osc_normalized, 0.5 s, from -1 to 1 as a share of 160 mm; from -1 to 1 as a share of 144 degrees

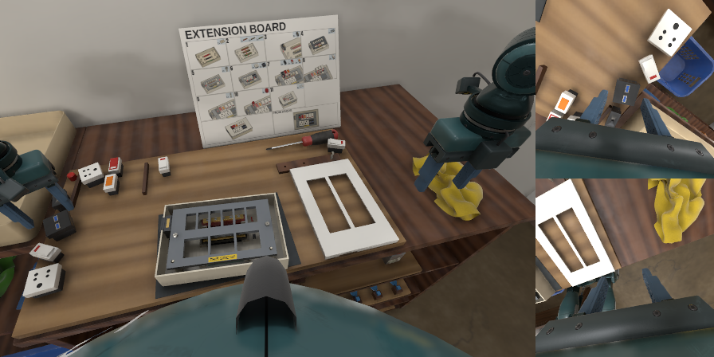R 399 -301 162, 0 -1 -100, 9 -100 1, 60. L 393 425 81, -1 -1 -100, -60 80 0, 58. Base. Head 0 49. Camera 107 0 504, 66 0 -75, 0 -100 0

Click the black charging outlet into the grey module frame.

[0.000, 0.000, 0.000, 0.000, 0.000, 0.000, -0.09, -0.013, 0.006, -0.120, 0.000, -0.004, 0.000, -0.06, 0.000, 0.000, 0.000, 0.000, 0.000]
